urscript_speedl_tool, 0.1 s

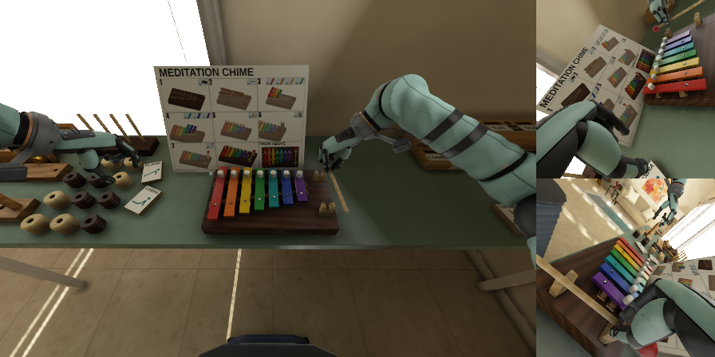R 156 355 332, 0 100 -4, -100 1 1, 0, tips 13 29 104, 14 43 105, 5 37 53. L -298 284 259, 0 100 0, -57 0 -82, 24, tips 12 -14 104, 12 -65 105, 6 -37 62. Base. Head 0 34. Camera 1235, 0 77 64, 100 0 0

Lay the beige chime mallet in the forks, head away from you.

speedl(in_tool([0.017, 0.032, 0.069, -0.01, 0.02, -0.01]), a=5) # right
rq_move(255) # right
set_thumb([0.000, 0.000, 0.000]) # right
set_index([0.000, 0.000, 0.000]) # right
set_middle([0.000, 0.000, 0.000]) # right
speedl(in_tool([0.000, 0.000, 0.000, 0.00, 0.00, 0.00]), a=5) # left
rq_move(177) # left
set_thumb([0.000, 0.000, 0.000]) # left
set_index([0.000, 0.000, 0.000]) # left
set_middle([0.000, 0.000, 0.000]) # left
set_base([0.000, 0.000, 0.00])
set_head([0.00, 0.00])
